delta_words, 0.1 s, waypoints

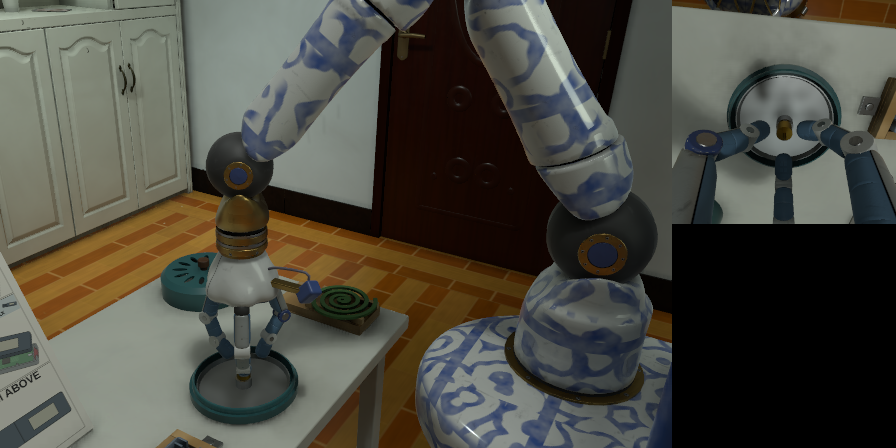R -101 474 656, -1 100 0, -81 -1 -58, 32, tips 0 -24 146, 20 11 147, -22 12 146. Camera 529, 1 40 91, 100 -3 0

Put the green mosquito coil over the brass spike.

R right 28 up 30 away 39 tipnear 1 open 55t500471500i526516500m474516500
